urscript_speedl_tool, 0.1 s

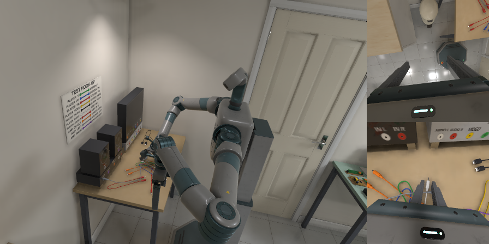R -183 1100 1428, -50 84 23, 41 0 91, 25. L -9 743 716, 0 100 0, 16 0 99, 128. Base. Camera 1918, 6 46 89, 99 -13 0

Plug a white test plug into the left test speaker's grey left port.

speedl(in_tool([0.000, 0.000, 0.000, 0.00, 0.00, 0.00]), a=5) # right
rq_move(206) # right
speedl(in_tool([0.000, 0.000, 0.000, 0.00, 0.00, 0.00]), a=5) # left
rq_move(0) # left
set_base([0.000, 0.000, 0.00])
